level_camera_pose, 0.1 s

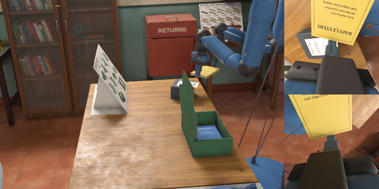R 399 662 1876, -12 99 8, -75 -14 64, 0. L 284 662 1739, -10 99 10, 76 14 -64, 0. Base. Camera 788, -2 41 91, 100 4 0
R600665719488599508425486564000 L571665685490599510576514436000 B500500500

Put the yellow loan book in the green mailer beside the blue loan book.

R599665718486599506425486564000 L572665686492599512576514436000 B496502560
